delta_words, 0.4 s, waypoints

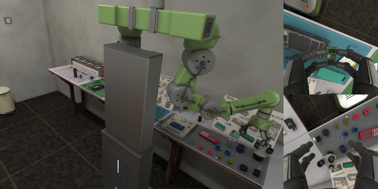R 652 608 754, 0 100 1, -43 -1 90, 92, tips 18 -54 146, 18 54 146, -18 54 146, -18 -54 146. L -129 720 1396, 0 100 0, -94 0 35, 20, tips 19 19 130, 18 -17 131, -18 -17 130, -18 19 131. Base. Camera 807, 3 45 89, 100 -7 0

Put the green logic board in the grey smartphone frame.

R away 1 tipaway 0 open 1t500499500i500500500m500500500r500500500 L down 1 away 1 tipaway 0 close 15t500497499i500507496m500509495r500490495 B485446499
